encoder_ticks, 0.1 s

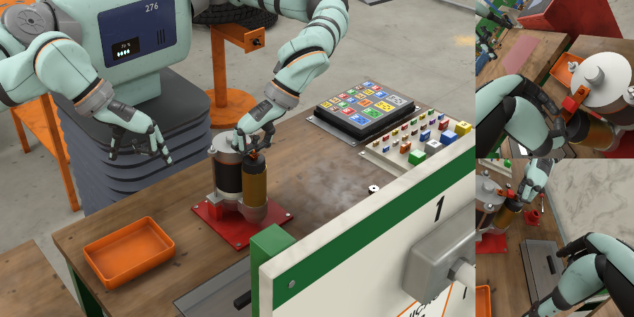R joints 57 74 -29 120 112 -88 42, 454 -213 259, 0 0 -100, 76 65 0, 60, tips 13 -11 103, 13 88 104, 5 37 63. L joints 85 38 -65 82 134 -80 -23, 489 -4 186, 0 2 -100, 20 98 2, 0, tips 15 -29 90, 16 -47 92, 5 -36 60. Torso joints 277. Base. Camera 1133 -520 795, -64 48 -60, 62 79 -3
2697,2893,1724,3411,3319,1049,2526,60,13,-11,103,13,88,104,5,37,63,3015,2483,1305,2976,3575,1133,1786,0,15,-29,90,16,-47,92,5,-36,60,277,0,0,2048

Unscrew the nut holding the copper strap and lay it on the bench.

2697,2893,1723,3410,3319,1048,2526,60,13,-10,103,13,89,104,5,37,62,3036,2558,1243,3121,3357,1329,2100,0,15,-36,87,16,-40,88,5,-36,57,277,0,0,2048
